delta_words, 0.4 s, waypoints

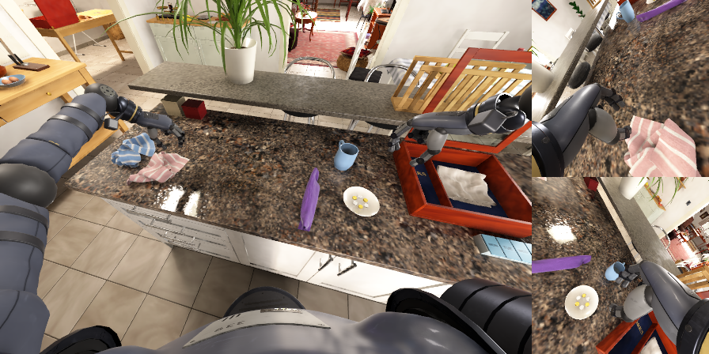R 352 317 325, 0 100 -1, -40 1 92, 43, tips 15 18 124, 24 77 125, 6 76 125, -10 41 66, -21 39 60. L -351 445 505, 1 100 0, -94 1 -35, 40, tips 15 -19 124, 24 -74 125, 6 -74 126, -10 -40 66, -22 -39 59. Base. Head -6 52. Camera 547, 0 78 62, 100 0 0

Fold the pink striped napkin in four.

R left 163 down 16 near 7 ccw 24 open 1t500500500i500500500m500500500r500500500l500501500 L left 10 down 55 away 5 cw 1 open 1t500500500i501500500m500500500l500500500 B500500500
